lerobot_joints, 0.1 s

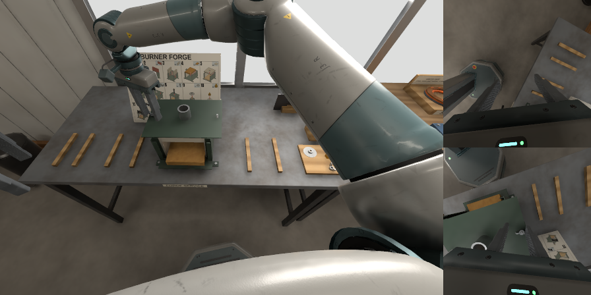R joints 104 -6 -106 67 -71 80 -73, 629 144 925, 0 0 -100, 61 79 0, 46. L joints 103 79 -86 130 103 -101 -17, 412 414 986, 0 0 -100, 94 35 0, 96. Torso joints 632. Base. Camera 127 -11 1348, 59 -12 -80, -19 -98 0
{"right_j1.pos": 103.5, "right_j2.pos": -6.5, "right_j3.pos": -106.2, "right_j4.pos": 67.2, "right_j5.pos": -70.5, "right_j6.pos": 79.5, "right_j7.pos": -72.6, "right_grip.pos": 36, "left_j1.pos": 102.8, "left_j2.pos": 78.7, "left_j3.pos": -85.7, "left_j4.pos": 129.9, "left_j5.pos": 102.6, "left_j6.pos": -101.0, "left_j7.pos": -17.0, "left_grip.pos": 75, "t1.pos": 631.6, "forward.pos": 0.0, "left.pos": 0.0, "turn_left.pos": 0.0}

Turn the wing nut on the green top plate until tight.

{"right_j1.pos": 102.8, "right_j2.pos": -4.9, "right_j3.pos": -106.3, "right_j4.pos": 64.6, "right_j5.pos": -71.1, "right_j6.pos": 80.0, "right_j7.pos": -76.5, "right_grip.pos": 36, "left_j1.pos": 102.9, "left_j2.pos": 78.6, "left_j3.pos": -85.7, "left_j4.pos": 130.0, "left_j5.pos": 102.6, "left_j6.pos": -101.1, "left_j7.pos": -16.8, "left_grip.pos": 75, "t1.pos": 631.6, "forward.pos": 0.0, "left.pos": 0.1, "turn_left.pos": 0.0}
